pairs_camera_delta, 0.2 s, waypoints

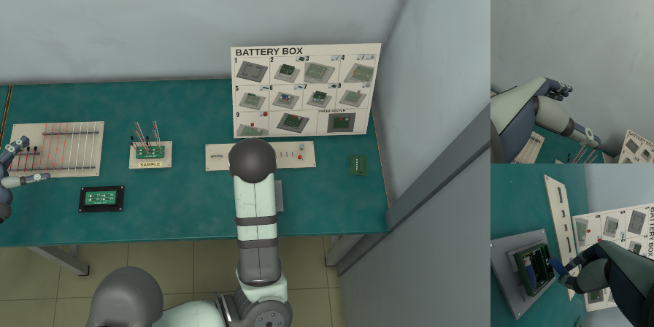R 64 61 1295, 40 25 88, -31 -87 38, 3, tips 13 29 104, 14 50 105, 5 38 53, -8 36 47. L -457 -11 977, 80 -51 33, 58 79 -20, 81, tips 13 10 103, 18 -89 104, 3 -89 105, -11 -90 102. Base. Camera 1279, 0 -40 -92

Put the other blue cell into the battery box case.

R: position x=-4 y=+12 z=+1 rotation rx=+1.0 ry=+8.7 rz=+12.8 grip=-3 thumb thumb_x=+1 thumb_y=+8 thumb_z=-3 index index_x=+1 index_y=-8 index_z=-3 middle middle_x=+0 middle_y=+0 middle_z=+0 ring ring_x=+0 ring_y=-1 ring_z=+1 | L: position x=-2 y=+0 z=+0 rotation rx=+0.1 ry=+0.0 rz=+0.0 | base forward=+0 left=+0 turn_left=+0.0
